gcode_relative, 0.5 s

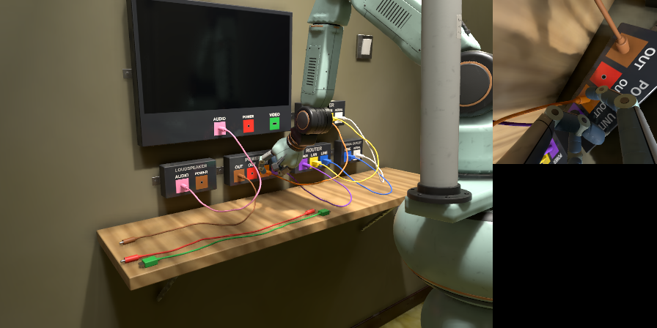R 516 79 892, 71 0 -71, 71 -1 71, 39, tips 0 28 102, 23 13 147, -23 13 147. Base. Camera -368 763 1171, 81 -54 -22, -56 -83 -1

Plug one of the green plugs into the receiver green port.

G91 G1 X-65.7 Y-6.2 Z18.3 A0.0 B0.9 C-14.0 S38.2
